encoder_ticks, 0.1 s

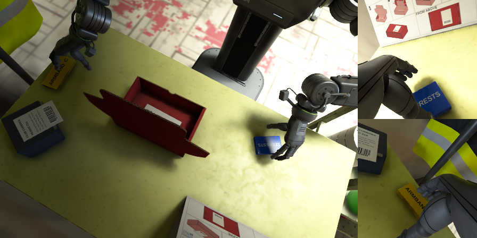R joints 103 62 -113 95 54 -72 103, 586 -411 83, 17 7 -98, 53 -85 3, 81, tips 13 -8 104, 18 87 105, 4 86 105, -10 87 103, -24 85 87. L joints 74 70 -86 136 37 -78 111, 459 233 57, 17 -26 -95, -84 -54 0, 81, tips 13 9 103, 18 -87 105, 3 -88 105, -11 -88 102, -24 -87 86. Torso joints 583. Base. Camera 786 29 730, -33 -11 -94, -51 86 8
3221,2759,764,3132,2664,1224,3225,81,13,-8,104,18,87,105,4,86,105,-10,87,103,-24,85,87,2888,2850,1066,3598,2473,1160,3312,81,13,9,103,18,-87,105,3,-88,105,-11,-88,102,-24,-87,86,583,0,0,2048

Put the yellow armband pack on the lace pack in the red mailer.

3211,2738,748,3019,2690,1226,3271,81,13,-9,104,18,87,106,4,86,105,-10,87,103,-23,85,87,2895,2851,1070,3601,2484,1155,3308,81,13,9,103,18,-88,105,3,-88,105,-11,-88,102,-24,-87,87,578,0,0,2048
